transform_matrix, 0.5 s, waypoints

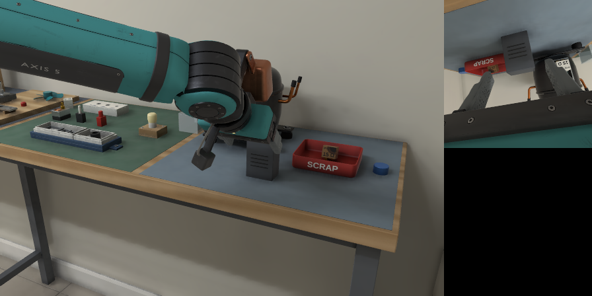R 646 -187 92, 73 22 -64, -29 96 0, 82. Camera 119 -593 345, 69 63 -37, 67 -74 0
matrix: -0.618 -0.289 0.731 0.646 -0.183 0.957 0.223 -0.187 -0.765 0.004 -0.644 0.092; gripper: 0.082

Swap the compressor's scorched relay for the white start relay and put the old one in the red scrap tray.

matrix: -0.618 -0.289 0.731 0.699 -0.184 0.957 0.222 -0.170 -0.764 0.003 -0.645 0.041; gripper: 0.078
